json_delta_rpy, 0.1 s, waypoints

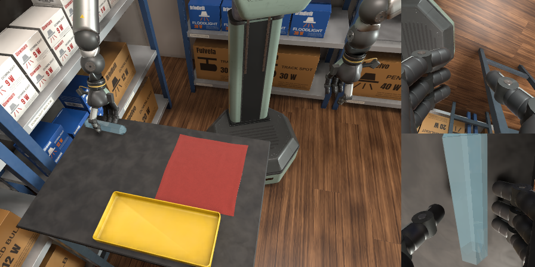R 290 -666 29, 33 -14 -93, -85 39 -36, 51, tips 0 -35 145, 23 34 146, 0 34 147, -23 34 147. L 361 176 83, 0 0 -100, 100 -5 0, 38, tips 0 29 145, 23 -27 146, 0 -27 146, -23 -27 146. Base. Camera 1003 -320 796, -62 1 -79, 12 99 -8

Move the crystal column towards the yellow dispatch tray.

{"right": {"position": {"x": 0.3, "y": -0.1, "z": -1.7}, "rotation": {"roll": 0.1, "pitch": -0.5, "yaw": -0.3}, "grip": 0.24, "thumb": {"thumb_x": 0.0, "thumb_y": 12.0, "thumb_z": 0.0}, "index": {"index_x": 0.0, "index_y": -12.0, "index_z": 0.0}, "middle": {"middle_x": 0.0, "middle_y": -12.0, "middle_z": 0.0}, "ring": {"ring_x": 0.0, "ring_y": -12.0, "ring_z": 0.0}}, "left": {"position": {"x": -0.1, "y": 0.1, "z": 0.2}, "rotation": {"roll": 0.0, "pitch": -0.2, "yaw": -0.8}, "grip": 0.31, "thumb": {"thumb_x": 0.0, "thumb_y": 0.5, "thumb_z": 0.1}, "index": {"index_x": 0.0, "index_y": -0.6, "index_z": 0.2}, "middle": {"middle_x": 0.0, "middle_y": -0.6, "middle_z": 0.2}, "ring": {"ring_x": 0.0, "ring_y": -0.6, "ring_z": 0.2}}}
